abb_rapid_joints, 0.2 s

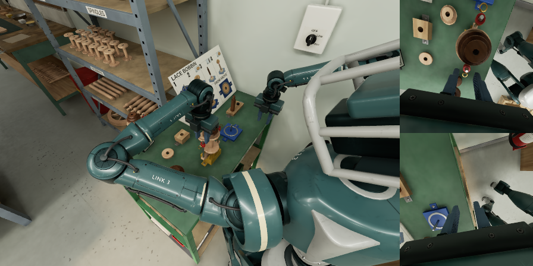R joints 116 17 -121 92 -64 69 -68, 467 -57 106, 0 0 -100, -75 -66 0, 32. L joints 118 65 -99 124 -72 96 11, 355 257 188, 1 0 -100, -74 -67 0, 32. Torso joints 364. Base. Camera -86 329 711, 66 -10 -74, -19 -98 -4
T_ROB_R: MoveAbsJ [116.5,16.7,-120.6,92.3,-63.8,68.8,-67.6], vmax, fine, tool0;
T_ROB_R: g_MoveTo 31.7;
T_ROB_L: MoveAbsJ [117.8,65.1,-99.5,123.8,-71.9,96.5,10.7], vmax, fine, tool0;
T_ROB_L: g_MoveTo 31.7;
Set_torso [363.6];
Set_base [0.0,0.0,0.0];

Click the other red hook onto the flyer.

T_ROB_R: MoveAbsJ [116.5,16.7,-120.6,92.4,-63.8,68.8,-67.5], vmax, fine, tool0;
T_ROB_L: MoveAbsJ [122.3,65.7,-95.3,120.9,-66.1,103.5,9.4], vmax, fine, tool0;
Set_base [0.0,-0.1,0.0];
